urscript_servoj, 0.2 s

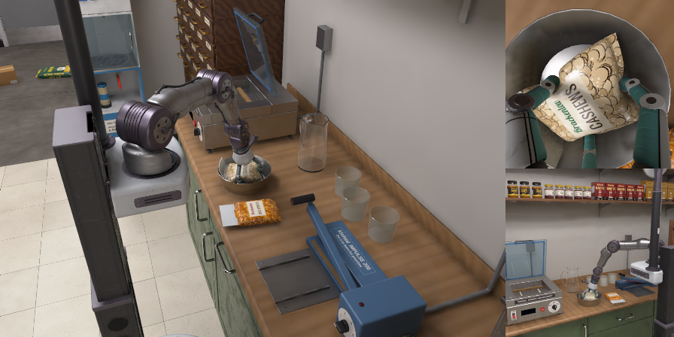R joints -42 85 71 6 123, 422 332 45, 23 21 -95, 19 -97 -17, 80, tips 0 -50 123, 38 22 124, -40 23 123. Torso joints 891. Camera 0 -934 939, 28 79 -55, 94 -33 0
servoj([-0.7397, 1.4877, 1.2359, 0.0987, 2.1405])
rq_move(83)
set_thumb([0.000, -0.050, 0.123])
set_index([0.038, 0.022, 0.124])
set_middle([-0.040, 0.023, 0.123])
set_torso([0.891])

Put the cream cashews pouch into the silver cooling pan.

servoj([-0.7401, 1.4564, 1.2693, 0.0965, 2.1409])
rq_move(12)
set_thumb([0.000, -0.068, 0.123])
set_index([0.057, 0.033, 0.124])
set_middle([-0.057, 0.033, 0.123])
